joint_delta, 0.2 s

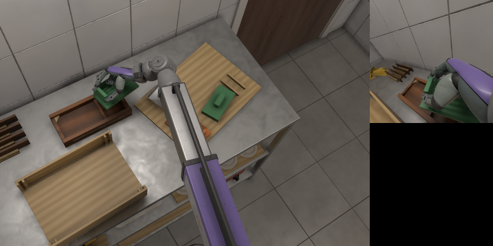R joints 37 82 239 62 -74 -25, 751 -278 148, 10 78 -61, 99 -13 0, 38, tips 15 20 122, 23 72 123, 6 73 123, -8 29 64, -17 31 56. Torso joints 621. Base. Camera 217 179 1411, 18 -39 -90, -80 -60 9

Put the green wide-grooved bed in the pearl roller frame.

R482501488494533531485t503533488i498482496m500482494r500500499l500500501 B500500500
